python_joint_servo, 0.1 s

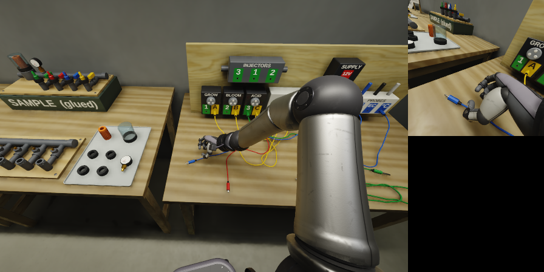R joints 127 20 6 104 -81 24 72, 528 -88 50, -8 55 -83, 99 15 0, 13, tips 14 21 90, 14 58 92, 5 37 62, -8 34 55. Torso joints 711. Base. Head -12 48. Camera 128 -18 602, 66 -14 -74, -21 -98 0
arm.servo_j([2.214, 0.352, 0.110, 1.816, -1.409, 0.424, 1.258])
arm.gripper.move(0.013)
arm.move_thumb(0.014, 0.021, 0.090)
arm.move_index(0.014, 0.058, 0.092)
arm.move_middle(0.005, 0.037, 0.062)
arm.move_ring(-0.008, 0.034, 0.055)
torso.move(0.711)
base.move(0.000, 0.000, 0.000)
head.move(-0.209, 0.836)

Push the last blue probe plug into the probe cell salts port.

arm.servo_j([2.175, 0.327, 0.137, 1.821, -1.289, 0.430, 1.154])
arm.move_index(0.015, 0.058, 0.092)
